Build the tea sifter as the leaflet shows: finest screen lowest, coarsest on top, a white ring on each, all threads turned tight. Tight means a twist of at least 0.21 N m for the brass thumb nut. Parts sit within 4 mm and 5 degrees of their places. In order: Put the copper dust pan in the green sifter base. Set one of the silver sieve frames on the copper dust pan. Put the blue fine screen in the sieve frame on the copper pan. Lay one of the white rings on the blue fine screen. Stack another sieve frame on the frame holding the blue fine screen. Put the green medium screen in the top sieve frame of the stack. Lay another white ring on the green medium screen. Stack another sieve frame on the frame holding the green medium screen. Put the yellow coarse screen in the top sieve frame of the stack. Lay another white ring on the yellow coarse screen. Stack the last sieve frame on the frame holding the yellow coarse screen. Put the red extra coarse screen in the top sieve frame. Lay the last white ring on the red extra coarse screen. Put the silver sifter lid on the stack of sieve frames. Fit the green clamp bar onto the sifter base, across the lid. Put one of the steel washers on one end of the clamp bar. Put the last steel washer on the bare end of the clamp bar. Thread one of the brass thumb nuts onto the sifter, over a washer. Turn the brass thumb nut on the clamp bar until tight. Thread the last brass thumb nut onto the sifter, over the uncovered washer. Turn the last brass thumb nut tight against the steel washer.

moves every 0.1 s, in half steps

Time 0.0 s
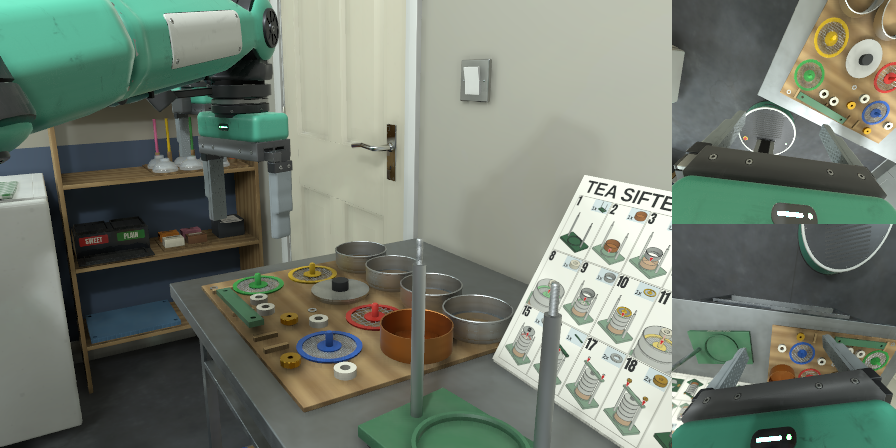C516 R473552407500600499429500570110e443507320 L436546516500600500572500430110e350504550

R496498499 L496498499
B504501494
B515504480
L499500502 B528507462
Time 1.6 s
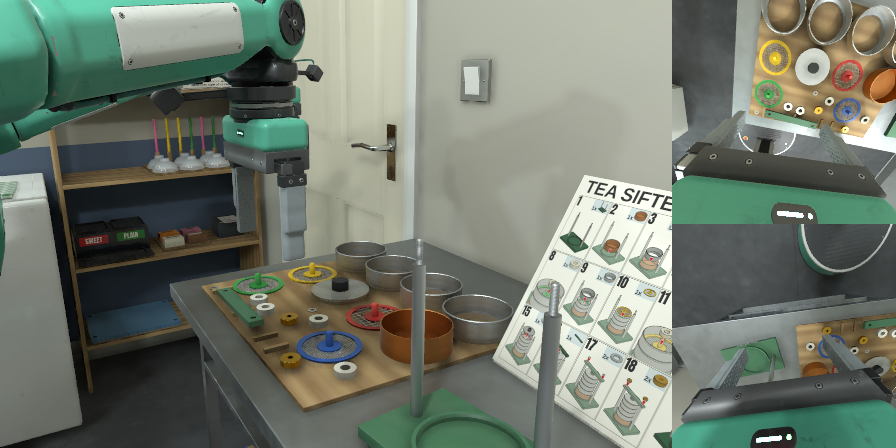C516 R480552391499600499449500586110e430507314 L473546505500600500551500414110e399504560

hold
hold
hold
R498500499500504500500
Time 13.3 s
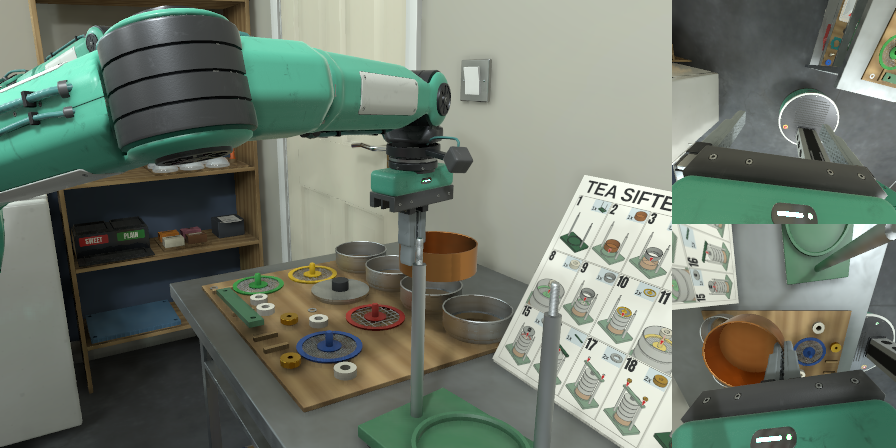C516 R525570430499600500421500438002e470509355 L382546560500600500551500414110e305519604

R553412464
R551412461
R549412456
R536420442e493476504
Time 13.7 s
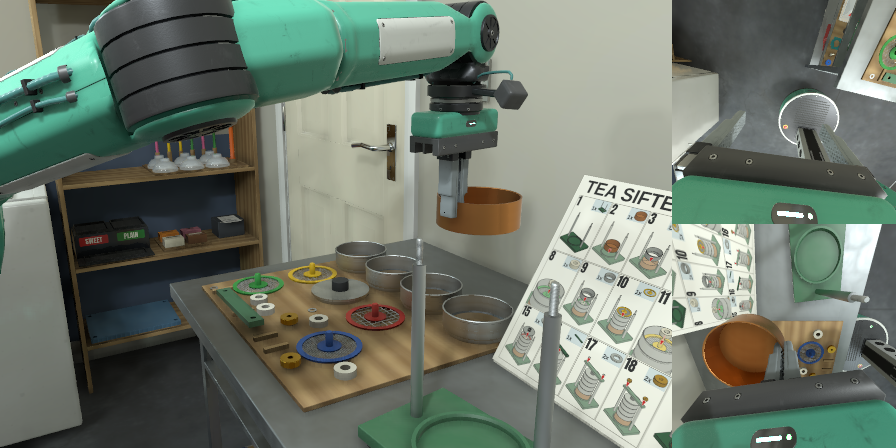C516 R537552421499600500421500438002e469505357 L382546560500600500551500414110e305519604

R518434424e484482483
R493456406
R473478396
R462492397
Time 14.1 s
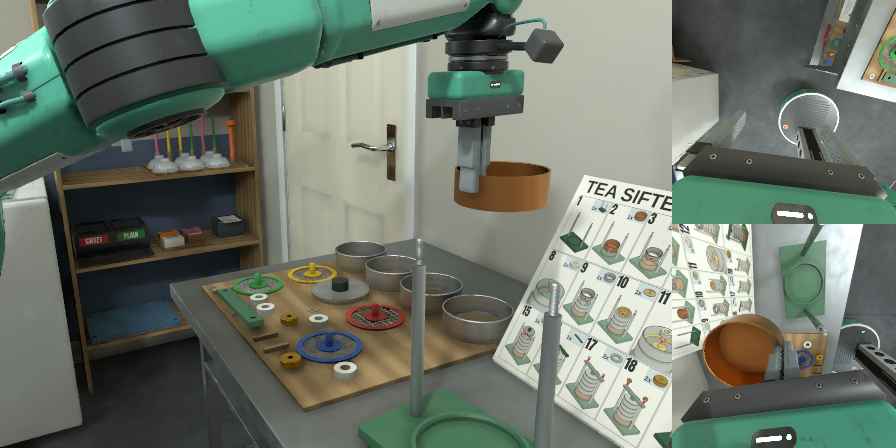C516 R537542403500600500421500438002e463504347 L381546560500600500551500414110e305520604

R457496398
R457498400
R456504401
R460526411
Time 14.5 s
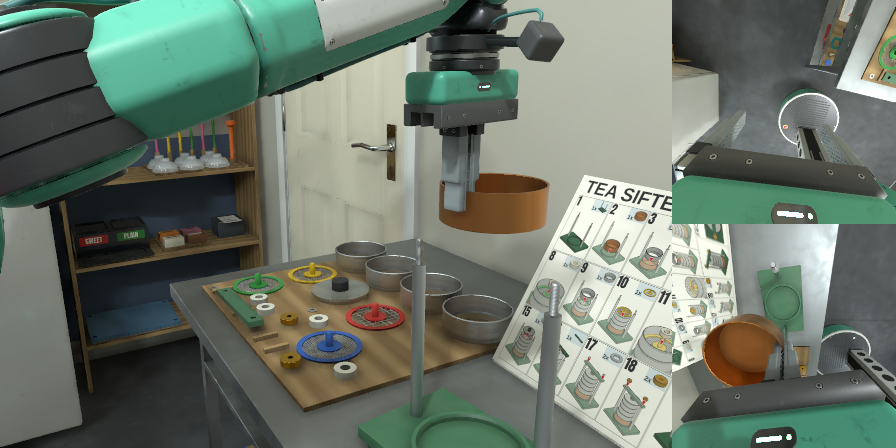C516 R528542381500600500421500438002e454513331 L382546560500600500551500414110e305520604

R466554425
R480580456
R492598483e482534478
R497606497e488524486
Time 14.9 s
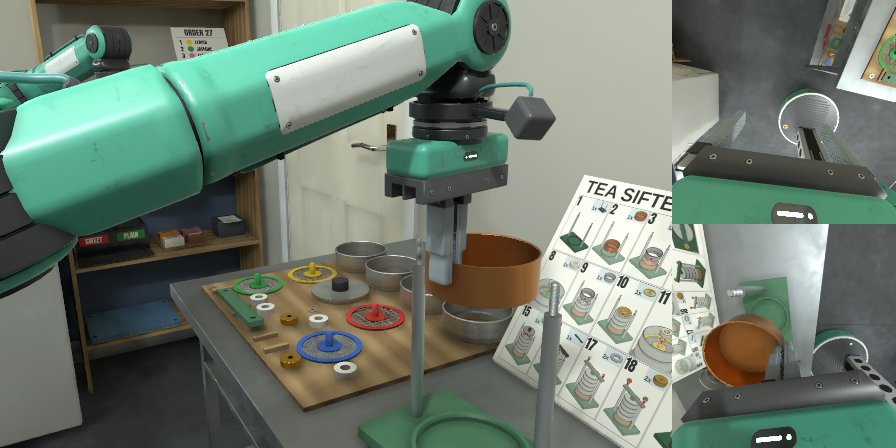C516 R524559370499600500421499438002e447523322 L382546560500600500551500414110e305520604

R498604501 Le498494499
R498604501
R498598499
R498586499
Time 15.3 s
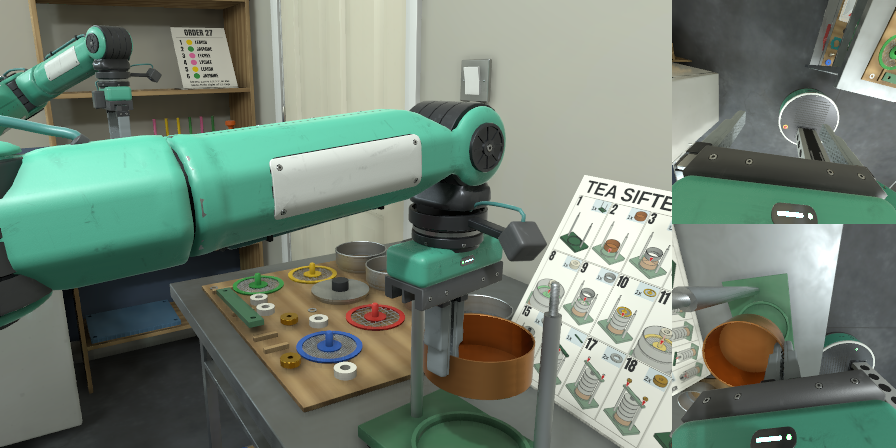C516 R523582370499600500421499438002e445528321 L382546560500600500551500414110e305519604

R498570501
R498546501
R498532501
R498514499
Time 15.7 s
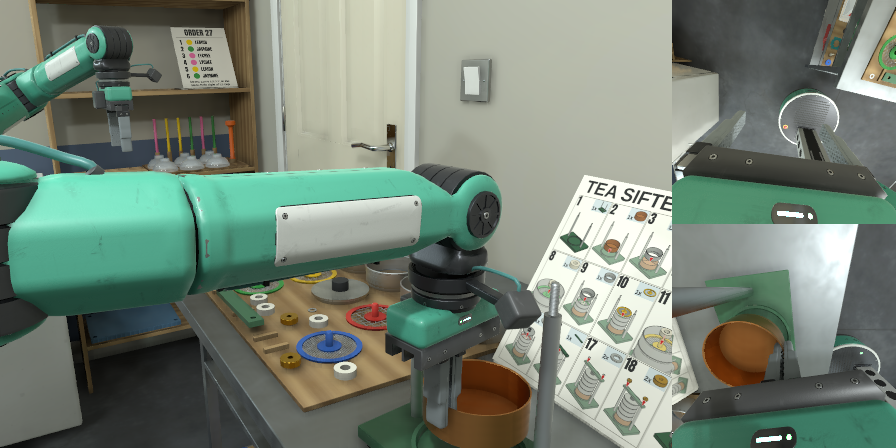C516 R523594371499600500421500438002e445529321 L382546560500600500551500414110e305519604

hold
hold
R498496501
hold
hold
R498496501
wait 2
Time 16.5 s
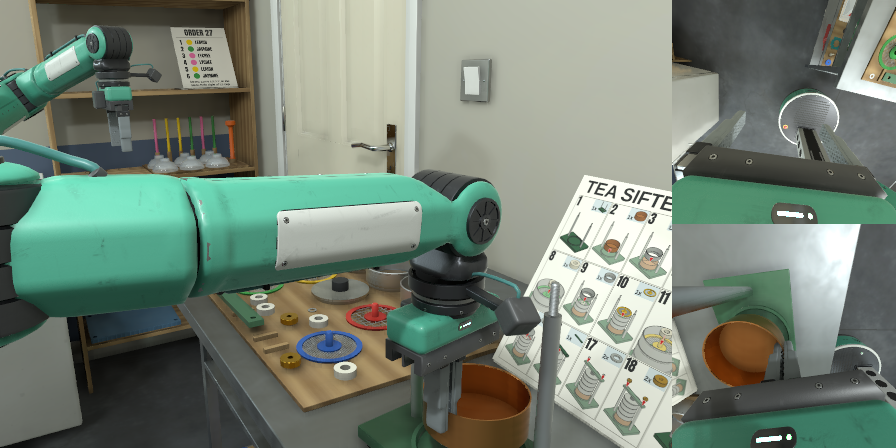C516 R523594371499600500421500438002e446529321 L382546560500600500551500414110e305519604

R498496501
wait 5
R494510500
R492522500e499514496
R492526498
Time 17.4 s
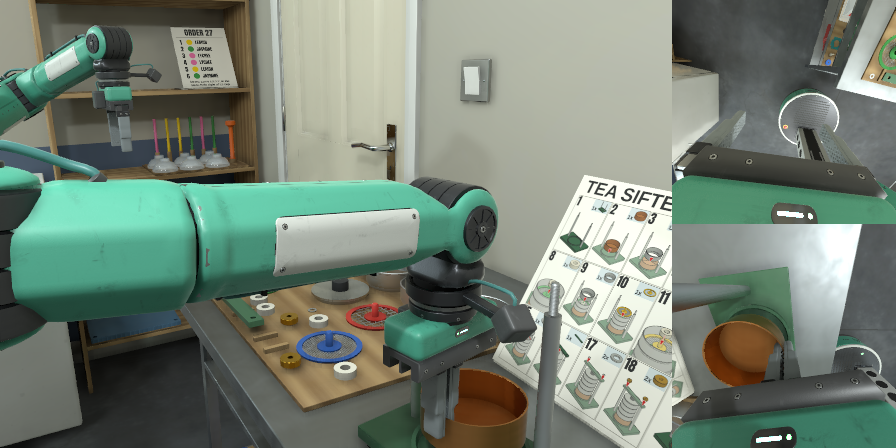C516 R523597371499600500421500438002e445531320 L382546560500600500551500414110e305519604

R495522496
R496516499501500498500
R496514501
R498512501
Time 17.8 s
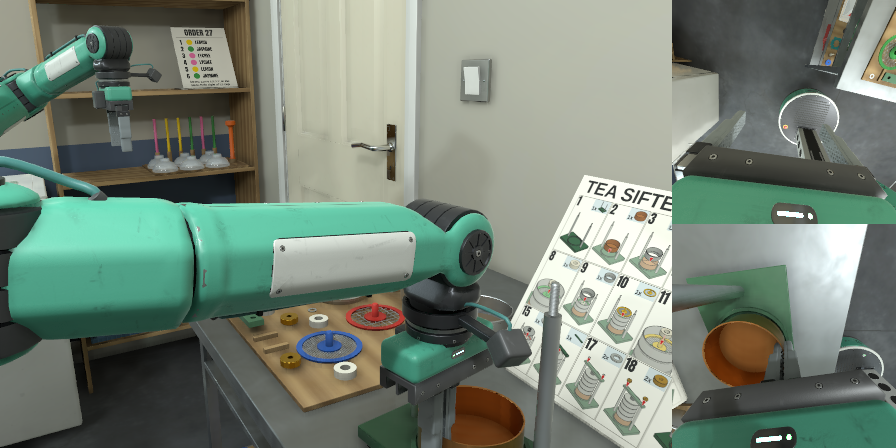C516 R522602370500600500421500438002e445532320 L382546560500600500551500414110e305519604

R498512501
R496510499
hold
R496502501498500501500
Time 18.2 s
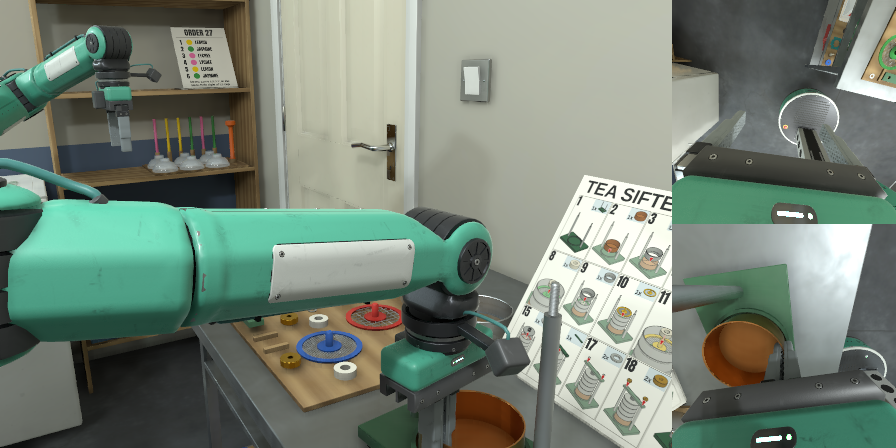C516 R522603370501600500421501439002e445532320 L381546560500600500551500414110e305519604

hold
hold
R498498499500500500500
hold
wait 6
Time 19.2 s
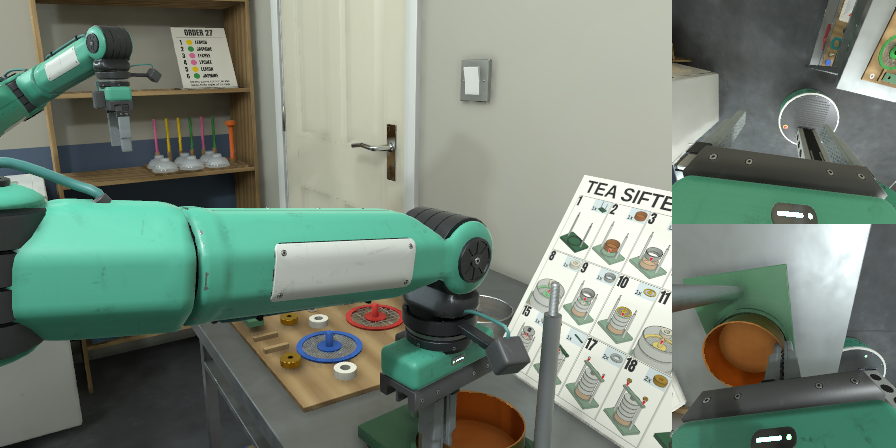C516 R522603370500600500421500439002e445532320 L382546560500600500551500414110e305519604

R498496499500500500517
R498498499
hold
R498486501
